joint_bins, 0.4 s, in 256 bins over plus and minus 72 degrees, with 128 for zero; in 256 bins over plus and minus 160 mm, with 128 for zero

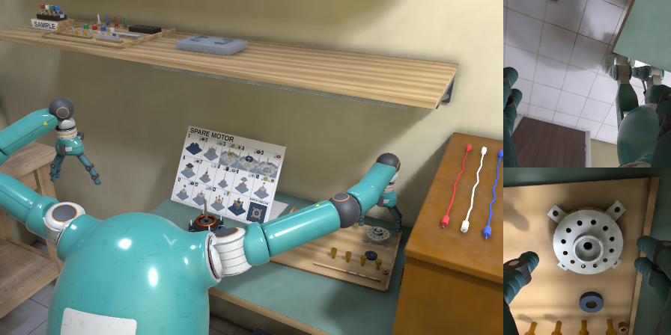R joints 103 86 -77 43 -80 93 -98, 535 -626 910, -1 0 -100, -19 -98 0, 96, tips 0 -57 146, 12 56 147, -12 56 147. L joints 127 109 -57 122 -51 115 -37, 319 342 1095, 0 0 -100, 0 -100 0, 126, tips 0 75 145, 12 -74 147, -12 -74 147. Torso joints 377. Camera -834 -500 1815, 86 20 -46, 22 -98 0

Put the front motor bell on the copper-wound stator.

122 127 128 129 130 122 127 193 128 128 128 128 128 128 128 128 128 128 128 128 128 128 128 128 255 128 128 128 128 128 128 128 128 128 128
